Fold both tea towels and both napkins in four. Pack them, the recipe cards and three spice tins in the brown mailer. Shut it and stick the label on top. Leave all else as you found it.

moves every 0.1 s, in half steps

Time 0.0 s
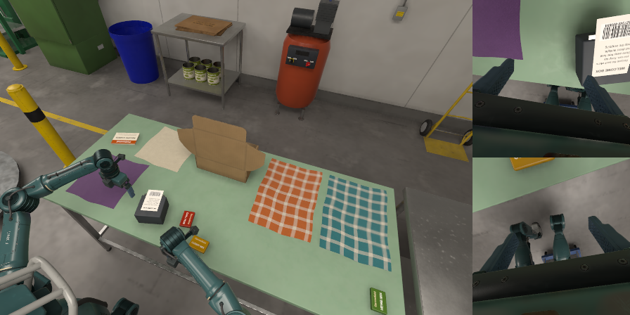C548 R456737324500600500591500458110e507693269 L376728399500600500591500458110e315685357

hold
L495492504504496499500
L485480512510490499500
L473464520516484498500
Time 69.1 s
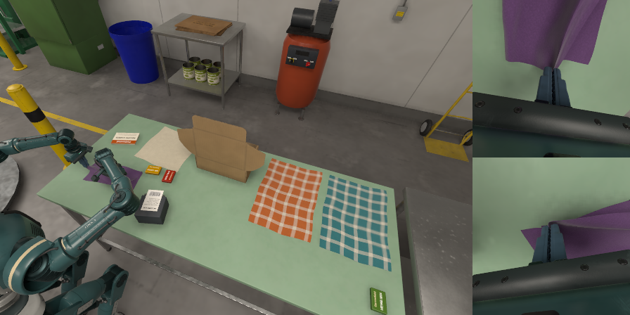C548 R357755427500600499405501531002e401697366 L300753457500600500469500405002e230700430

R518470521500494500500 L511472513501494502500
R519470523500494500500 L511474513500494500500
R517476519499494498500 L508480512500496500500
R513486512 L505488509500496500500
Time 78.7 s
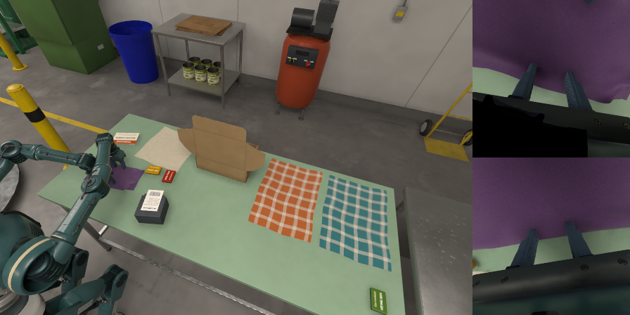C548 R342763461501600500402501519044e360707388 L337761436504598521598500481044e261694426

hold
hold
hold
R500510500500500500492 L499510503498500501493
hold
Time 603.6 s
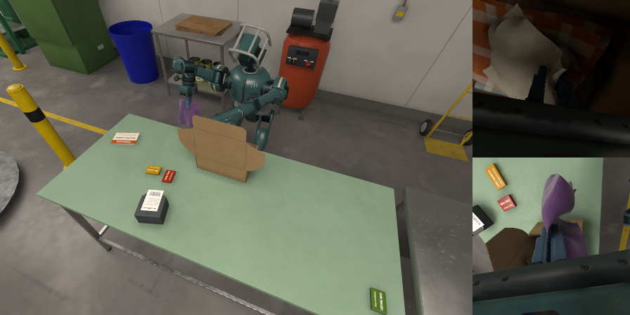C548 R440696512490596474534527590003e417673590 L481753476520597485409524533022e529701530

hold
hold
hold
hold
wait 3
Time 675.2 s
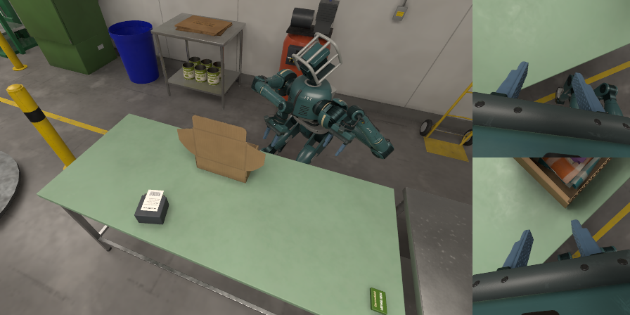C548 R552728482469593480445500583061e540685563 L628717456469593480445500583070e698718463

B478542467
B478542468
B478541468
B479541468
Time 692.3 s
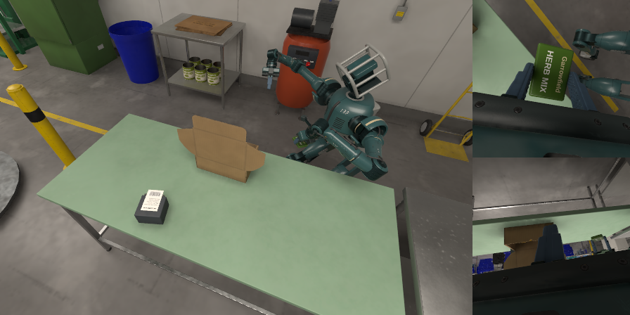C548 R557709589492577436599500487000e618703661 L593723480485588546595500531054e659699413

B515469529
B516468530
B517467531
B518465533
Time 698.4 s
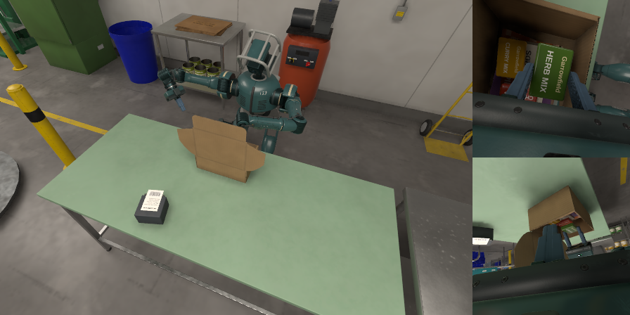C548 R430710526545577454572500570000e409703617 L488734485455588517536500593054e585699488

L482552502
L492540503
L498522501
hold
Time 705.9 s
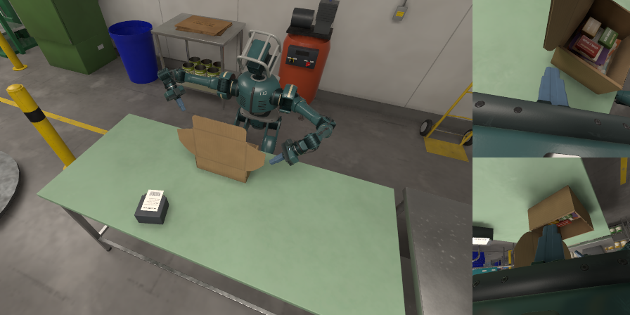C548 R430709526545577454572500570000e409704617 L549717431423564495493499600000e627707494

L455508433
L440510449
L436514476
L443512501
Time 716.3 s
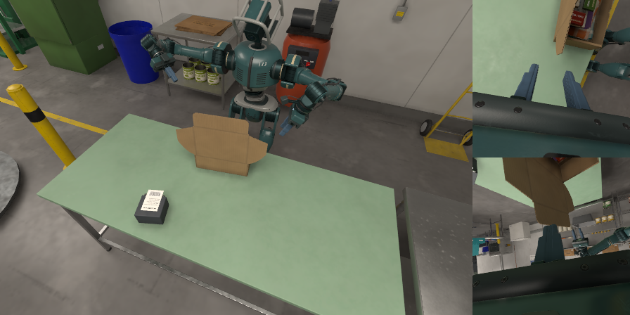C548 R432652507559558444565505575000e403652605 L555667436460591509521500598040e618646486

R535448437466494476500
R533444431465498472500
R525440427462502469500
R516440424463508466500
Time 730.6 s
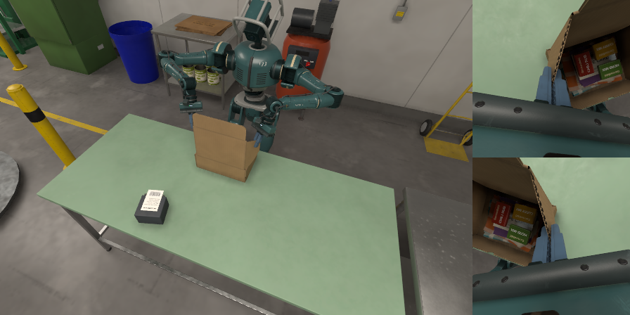C548 R451702479505590456401499485003e407653567 L529702448468590471436502576003e618655485

R513506500504530499500 L489502510503470501500
R515506499504534499500 L487502511503468501500
R515506499504534499500 L487500511502468499500
R515506499502534499500 L485500512500468500500
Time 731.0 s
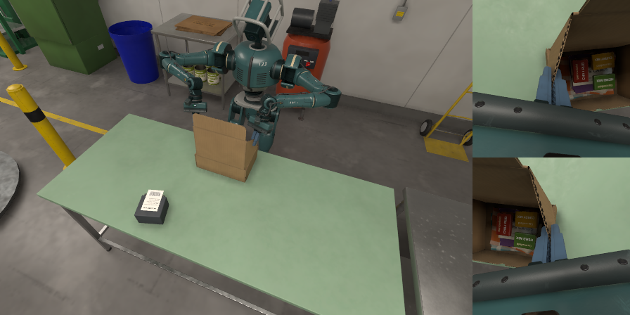C548 R454702479497590456400500507003e410652563 L527702450475590465420501560003e614654483

R514506497502534499500 L484502510501468502500
R513506495502534499500 L484502508503468501500
R513504493504534499500 L483500506503470501500e465488491
R513506493502534499500 L483500506502470499500
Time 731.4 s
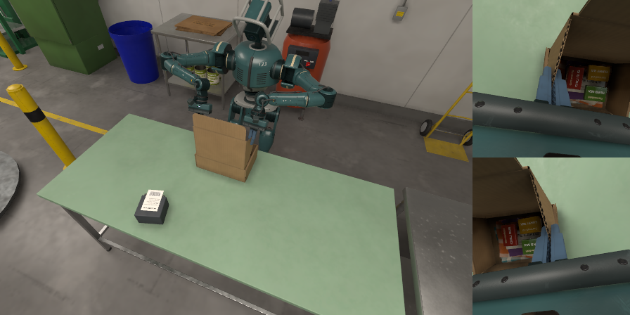C548 R458702479487590458405500530003e413651557 L524702452483590460408500540003e607653481

R513506493502534499500 L483500506501468502500
R512506492502534499500 L483502506501468502500
R509504490502534499500e526492465 L482502504503468501500
R507504491502532499500e524490471 L482500504502472499500
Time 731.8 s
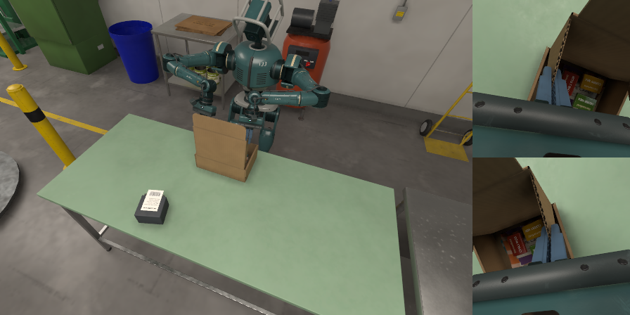C548 R461702477479590462414501551003e418650550 L520702453492590458402500518003e599652480

R506504492502528499500 L484500503500474500500
R504504492502522499500 L488502502501480502500
R504504494502518499500 L491502499501486502500
R501504496 L494500500
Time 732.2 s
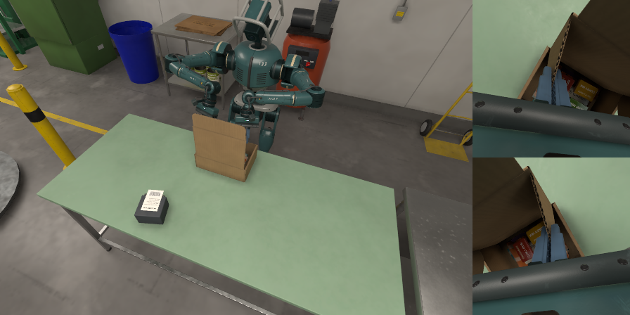C548 R463702476473590466423501564003e422649546 L518702453498590457400499503003e594652479

L496500499500496500500
L498500501
hold
hold
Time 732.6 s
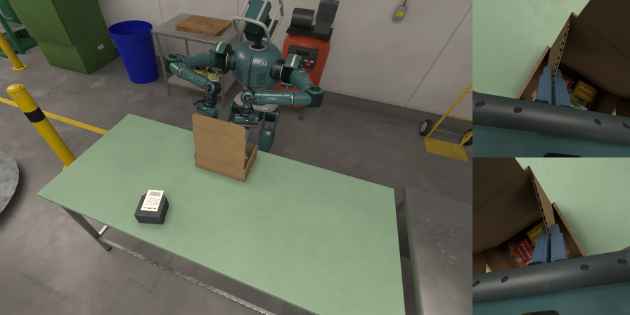C548 R463702476473590466424501565003e422649545 L518702453499590457400499501003e593651479

hold
hold
R498508505498500501500 L501502504496502501500
R500510511493498505500 L505506509491506503500
R500514519487494507500 L510510516485508505500
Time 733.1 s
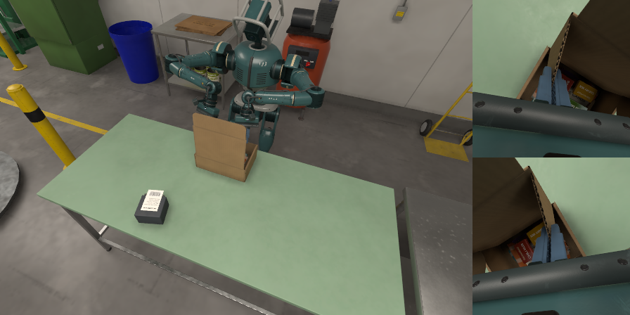C548 R463703477472589463423502564003e421649546 L518703454497589454400498503003e595652479

R502516523484492508500 L511512519483508506500
R502518523484494508500 L512514521481506507500
R502518523484496508500 L512514521481506507500
R501520521482496509500 L511516519481504507500e518504502
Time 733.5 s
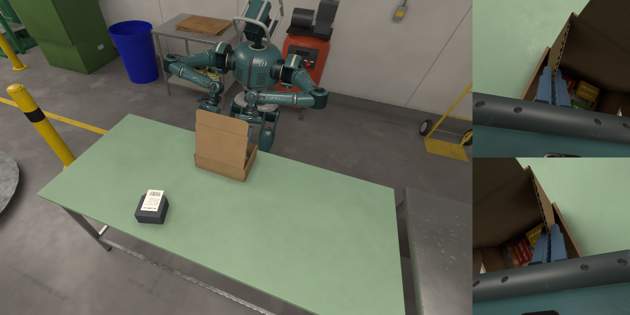C548 R464706482470581450420506559003e418651550 L520706458490581443401494509003e600654479

R501522521482496509500e491512510 L511518519481504507500
R501522521482498509500e497512503 L509518520481502507500
R503522520482500509500e499514498 L509520520481502507500
R502524518482500509500 L509520518481502507500
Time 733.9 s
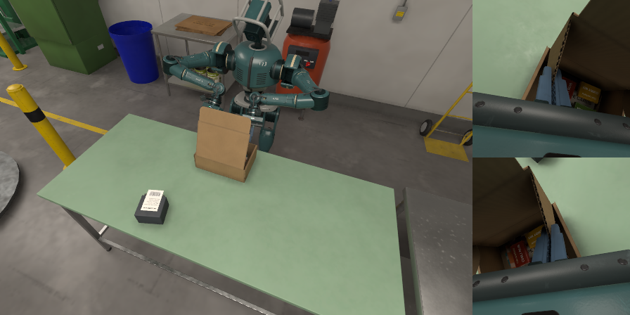C548 R465709486466571438417509555003e417653551 L522709462485571431401491513003e601656480

R502524516482500509500 L508520516481502507500
R501524515484500508500 L507520514484502508500
R500520513486500507500 L507518513487502507500
R501518510489500506500 L506516511491500505500
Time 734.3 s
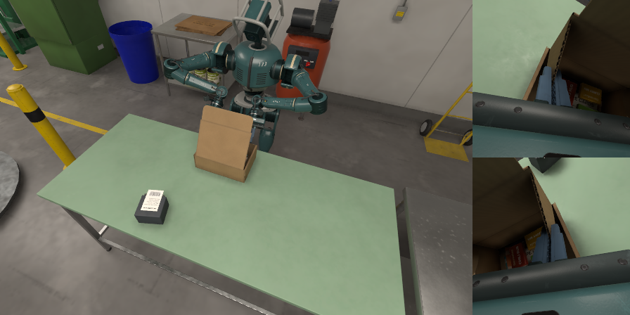C548 R466713489464559428416512553003e417658550 L524713466480559422402489517003e601660479

R501514508492500503500 L503512509493500505500
hold
hold
hold
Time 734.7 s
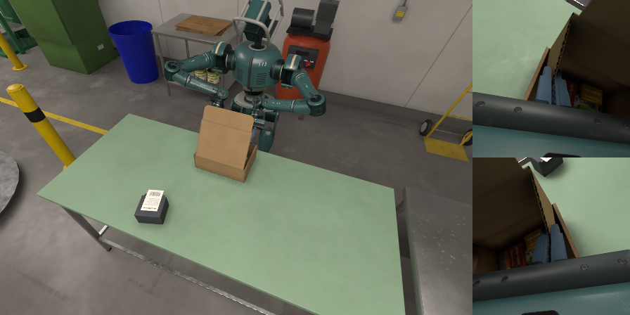C548 R467715490463556426415512551003e417660549 L524715467479556419402488517003e600662479

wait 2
R499508503498502501500 L503506503499500503500
R498512507494502502500 L505512507495500504500
R499518509489500506500 L505516509489500506500
R500522511487500507500 L506520511485500505500
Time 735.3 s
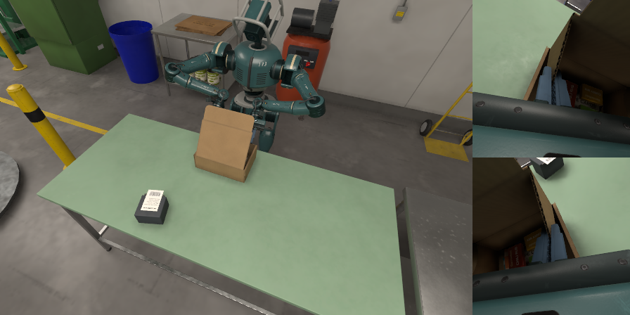C548 R467717492462551423415513550003e418663548 L525716468478551417402488518003e599665479

R501524510486500507500e514522485 L506522511485502505500
R501524508484500508500 L506522511486502507500
R498524507484500508500 L505524509486500507500
R498524507484500508500 L505524509484500508500
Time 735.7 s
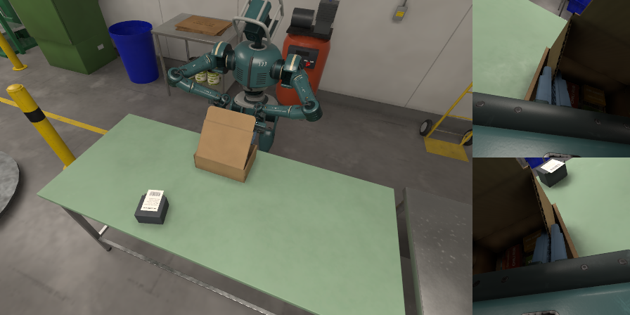C548 R468721494461538416413514547003e421668545 L526721470475538411403487521003e596671479

R498524505484500508500e509542497 L505524507483502506500
R499524504486500507500e505552507 L504524505485502505500e501544508
R499524504486500507500e503558514 L504524505486500507500e509556514
R499524504486500507500e503554516 L504524505486500507500e512554515
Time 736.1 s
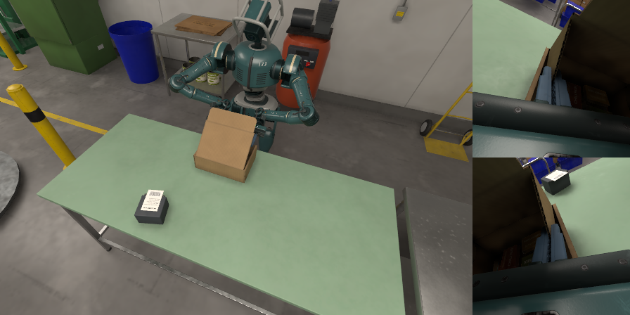C548 R468726496460525412412514545003e422678546 L527726471473525407404486524003e595680481

R499520503489500504500e503542514 L503520503489500506500e511542513
R498514501492502503500e500528513 L503514501493500505500e510530509
L502508499e508514506
hold
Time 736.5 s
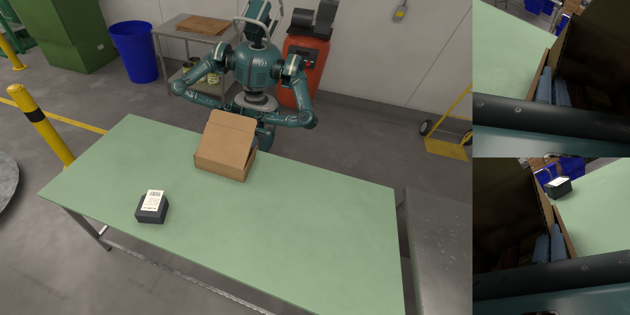C548 R468729496459517410411514544003e423685548 L527728472472517406404486526003e596687483

hold
hold
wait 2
R494502500503498503523 L504504499501504496523
R492502501505496507500e486498515 L508504497499506492500e520498502
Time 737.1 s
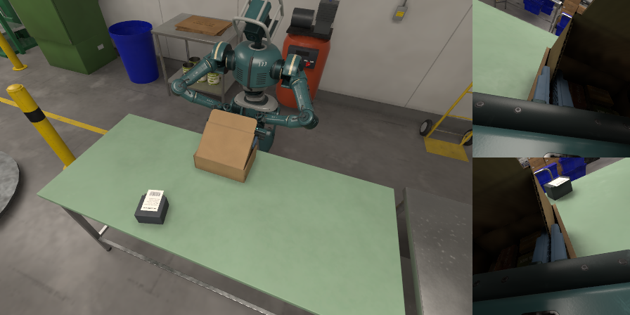C548 R467729496460517410410512543007e423685548 L528729472471517406404489527012e597687483

R494502502504496505500 Le518500502
hold
R500500500
L499500498500500500500
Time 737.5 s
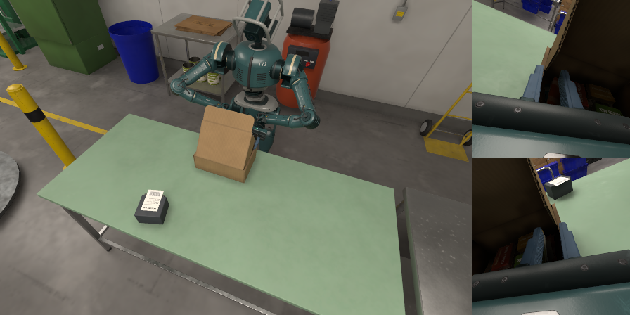C548 R467729497461518410410511542026e421685550 L528729472470518406405490528026e599687483

hold
hold
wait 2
R506496511e497512510 L504496511e513512506
R511492524503500501500e495522521 L509490525502502499500e521522512
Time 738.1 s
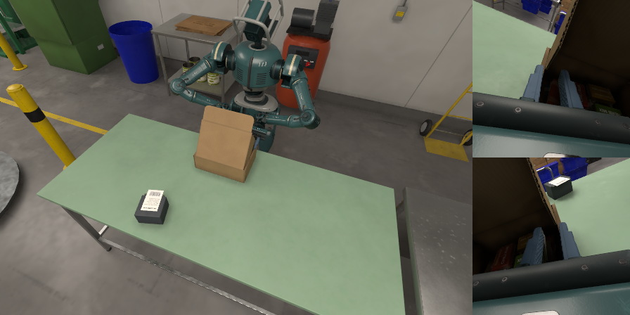C548 R467729497461518410410511542026e421685551 L528729472470518406405490529026e600687484

R515486537e492530526 L513486538501502497500e525528517
R520482544503498501500e495530527 L518482545501500497500e521532518
R521482548504498499500e497532527 L517480549501500497500e517534519
R520482546504498499500e500534525 L517482547e516532520
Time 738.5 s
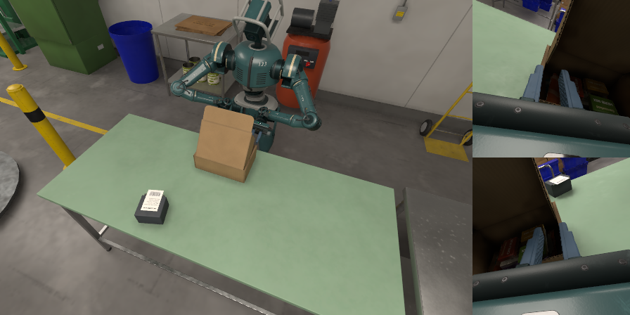C548 R471726506461520410409509541026e420692556 L531725481470520407405491529026e604694487

R515486537e503528520 L515486537502500499500e512528517
R511490524501500502500e503522514 L511490526502500499500e511520513
R505496513
hold
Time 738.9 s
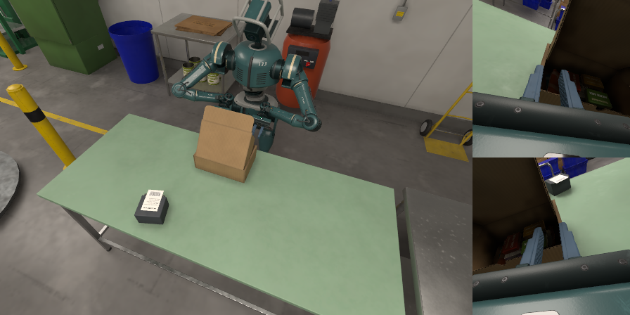C548 R473723512461521410409509541026e420696559 L533723487470521407405491529026e606698490

hold
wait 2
L501500502 B499500500
B490500500
B475500500
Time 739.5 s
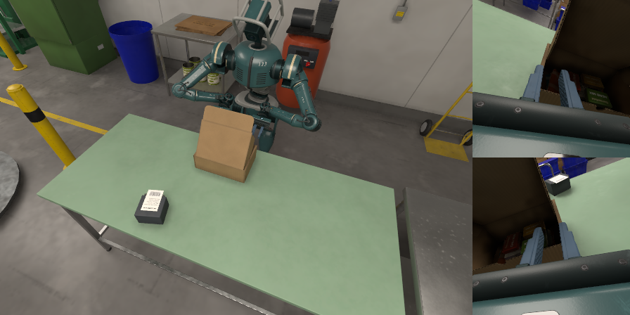C548 R473724512461521410409509541026e421696560 L534723488470521407405491529026e607698491

B460500500
B451500500
B449500500
B457500500
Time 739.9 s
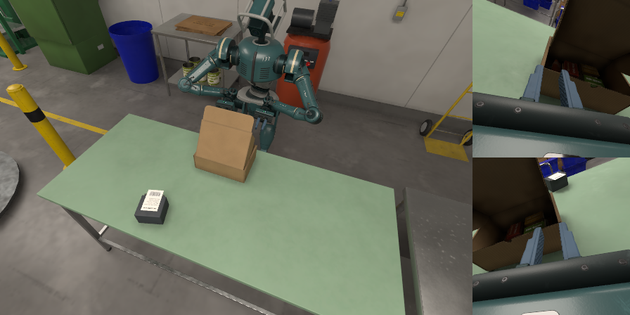C548 R480723530461521410409509541026e427696578 L541723505470521407405491529026e613698508

B472500500
hold
hold
hold
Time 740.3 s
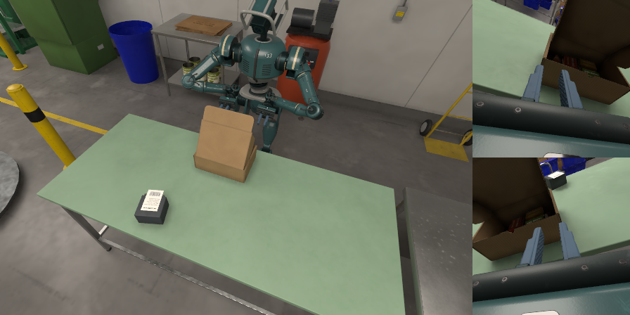C548 R483723537461521410409509541026e430696585 L543723512470521407405491529026e616698515

hold
hold
L500500500
hold
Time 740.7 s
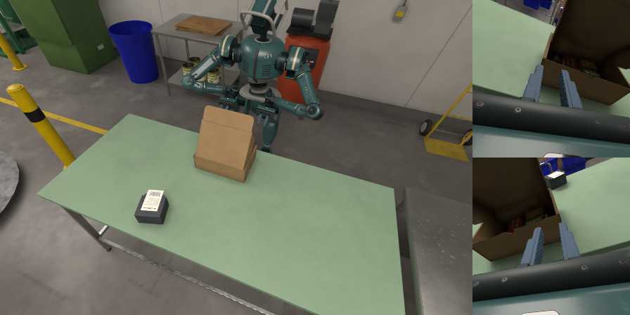C548 R482723536461521410409509541026e430696584 L543723512470521407405491529026e616698515

hold
L488496496500504494514e502500499
L475492490501510485500e504500501
L462486484501516478500
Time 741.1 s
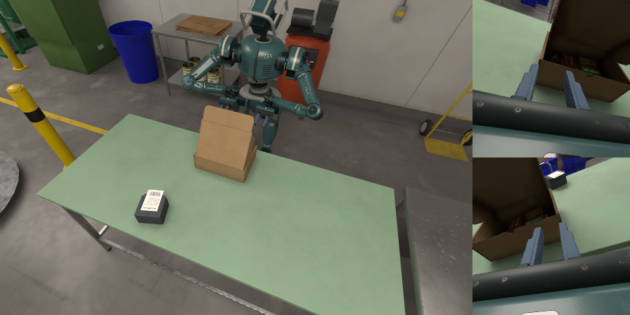C548 R483723537461521410409509541026e430696584 L540722510467524409406498533040e616698515

L455482480501518472500
L452478479500520470500
L453478481502520470500
L457476481502522470500
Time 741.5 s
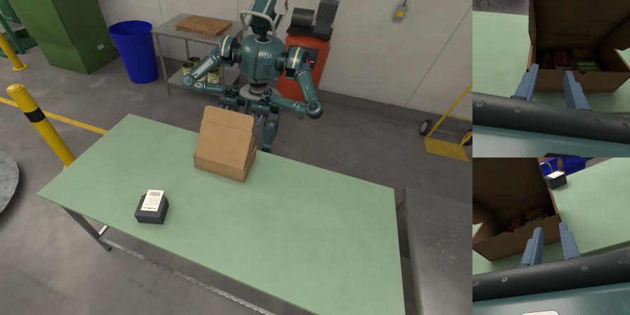C548 R482723537461521410409509541026e430696584 L530718506461532414413516546040e613691511

L462474482501522468500
L467472484499520468500e486446479
L469472485500520470500e485444482
L473470488502520470500
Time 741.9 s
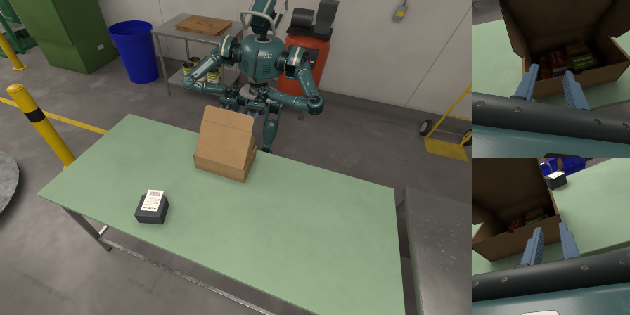C548 R482723537461521410409509541026e430696584 L523712502457542420426534558040e610681507

L477466489502520470500
L480462490502520470500
L482460491500520470500
L483456493500520470500
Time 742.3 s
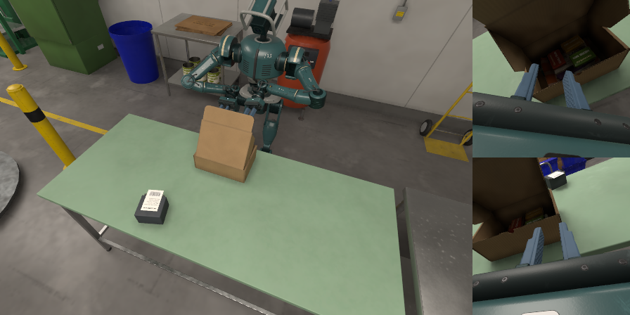C548 R483723537461521410409509541026e430696584 L519704500456553427444548568040e608670504

L485454493501520468500
L487452492501520468500e491432499
L487450492502520470500
L487450492502520470500
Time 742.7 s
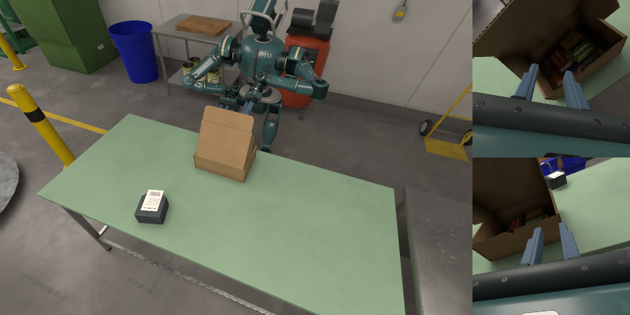C548 R482723537461521410409509541026e430696584 L516693499459564434466556575040e607656504

L489452493502520470500
L490452491499520468500
L490450491499520468500
L490448491502520470500
